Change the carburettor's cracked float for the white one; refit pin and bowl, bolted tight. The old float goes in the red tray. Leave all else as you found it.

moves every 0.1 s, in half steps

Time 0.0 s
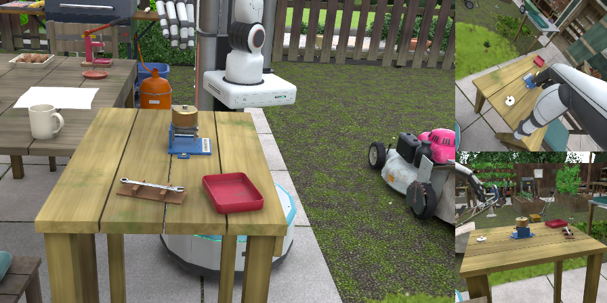C524 R467565598500600500539500408136t521485675i530648677m506649678r482650673l460647646e517489703

hold
R501504502
R501516502e500516500
R500526500e500528500
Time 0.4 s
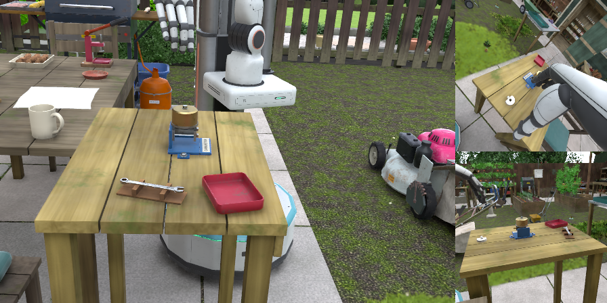C524 R467568598500600500539500408136t521485675i530648677m506649678r482650673l460647646e517490703

R502522499e500528500
hold
R501500502
hold
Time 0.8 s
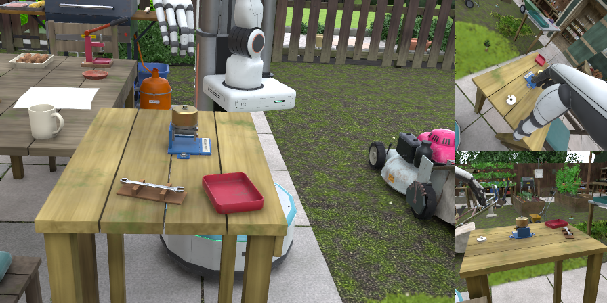C524 R467569598500600500539500408136t521485675i530648677m506649678r482650673l460647646e517494703

hold
hold
B501501498
B503505494
B507510489
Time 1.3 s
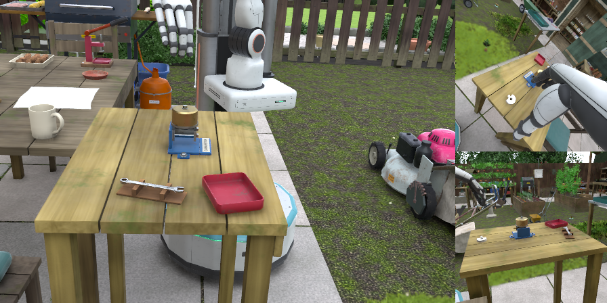C524 R466570598500600500538500407136t521485675i530648677m506649678r482650673l460647646e518494702

B511514483
B515518477
B518523471
B521527466
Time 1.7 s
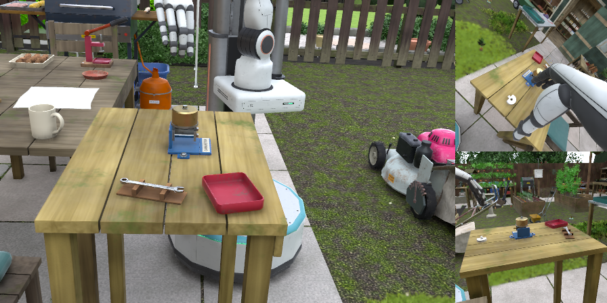C524 R468570599500600500531500405136t521484675i530648677m506649678r482650673l460647646e526494700

B525531460
B528535456
B530538452
B533541447
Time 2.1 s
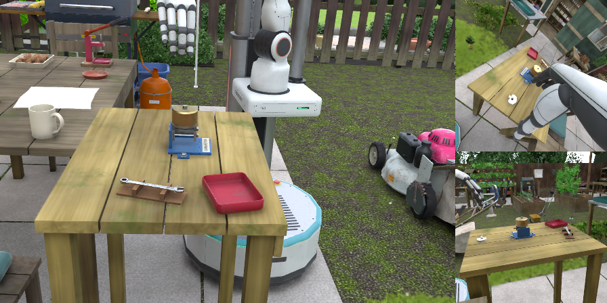C524 R470569601500600500519500402136t521484675i530648677m506649678r482650673l460647646e541494693

B536544443
B539547440
B541549436
B543551433
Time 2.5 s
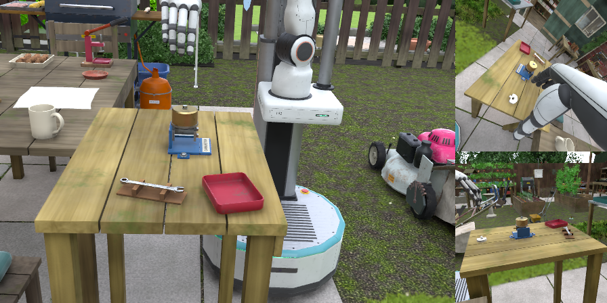C524 R474569604500600500498500400136t521484675i530648677m506649678r482650673l460647646e560494681

B544553431
B545553431
B547555428
B546555429
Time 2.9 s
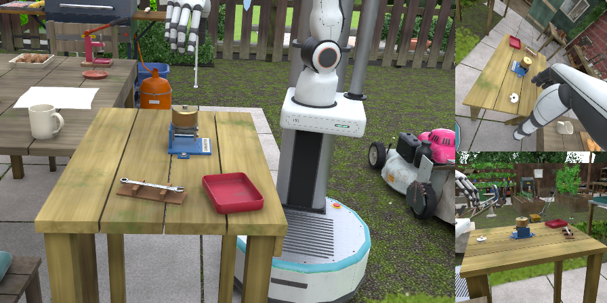C524 R479569605500600500477500403136t521484675i530648677m506649678r482650673l460647646e579494662

B547556427
B548557426
B547556427
B546554429
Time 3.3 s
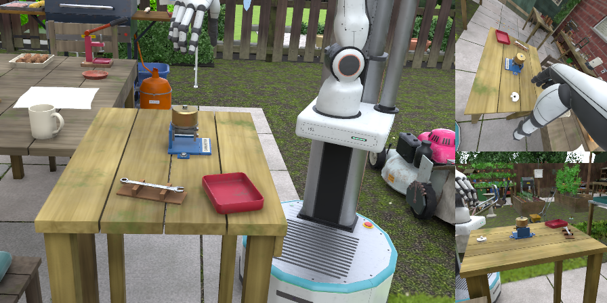C524 R484569605500600500458500409136t521484675i530648677m506649678r482650673l460647646e595494638

B545553430
B544552432
B541550436
B540549437
